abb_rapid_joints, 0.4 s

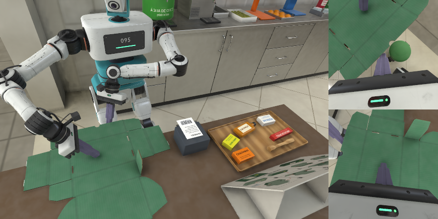R joints 68 59 -67 83 -74 78 -66, 514 -274 819, 5 50 -86, 100 -9 1, 0. L joints 80 -6 -95 101 -122 79 67, 350 -175 796, 29 -28 -91, -69 -72 0, 0. Torso joints 272. Base. Camera 1042 -279 1502, -64 38 -67, 46 89 6
T_ROB_R: MoveAbsJ [67.5,58.8,-67.3,82.9,-74.3,78.0,-65.6], vmax, fine, tool0;
T_ROB_R: g_MoveTo 0.0;
T_ROB_L: MoveAbsJ [80.5,-6.4,-94.7,101.5,-121.8,78.7,67.2], vmax, fine, tool0;
T_ROB_L: g_MoveTo 0.0;
Set_torso [271.6];
Set_base [0.0,0.0,0.0];

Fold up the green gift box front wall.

T_ROB_R: MoveAbsJ [66.8,58.5,-67.8,82.6,-74.8,77.4,-65.8], vmax, fine, tool0;
T_ROB_R: g_MoveTo 0.2;
T_ROB_L: MoveAbsJ [85.9,-5.8,-87.5,95.7,-114.1,80.7,58.8], vmax, fine, tool0;
T_ROB_L: g_MoveTo 0.1;
Set_base [0.1,0.0,0.0];
